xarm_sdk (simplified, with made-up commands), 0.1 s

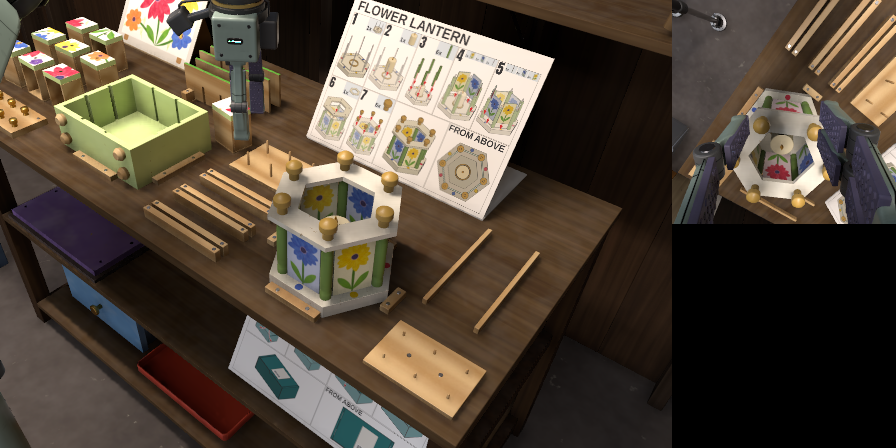R 537 -242 281, 0 0 -100, 97 25 0, 60. Camera -140 -526 701, 75 17 -64, 25 -97 4
arm.set_servo_cartesian([537.5, -241.9, 280.6, 179.9, 0.1, 104.4])
arm.set_gripper_position(423)

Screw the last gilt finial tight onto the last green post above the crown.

finish()
